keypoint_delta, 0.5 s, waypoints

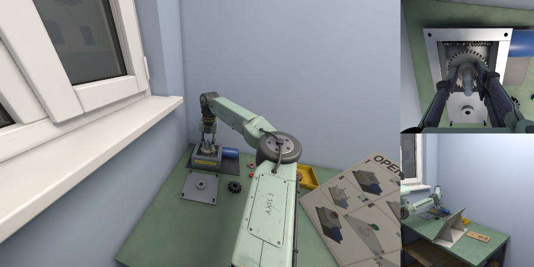R 42 432 600, 0 100 0, 98 0 -22, 33. Base. Camera 536, 0 51 86, 100 0 0

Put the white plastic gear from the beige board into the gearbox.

R500536500533500493467500507 B500500500
